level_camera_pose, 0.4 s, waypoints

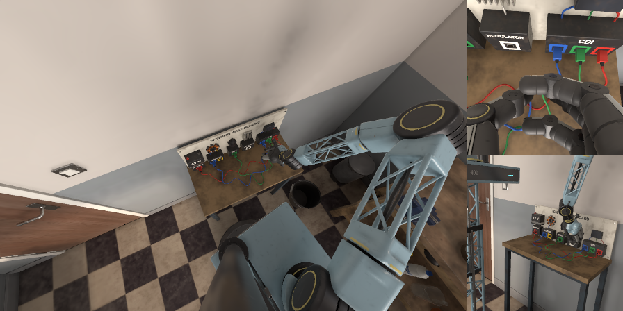R 227 1008 466, -23 83 51, 91 0 41, 20, tips 0 -29 176, 30 -19 145, 0 15 178, -30 -18 147. Base. Head 56 66. Camera 1132, 0 91 41, 100 0 0
R557752367477583551591500541020t500500500i500500500m500500500r500500500 B500500500 E500500

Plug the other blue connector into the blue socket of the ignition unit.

R555742351480588544591500541020t500499500i500500499r500500501
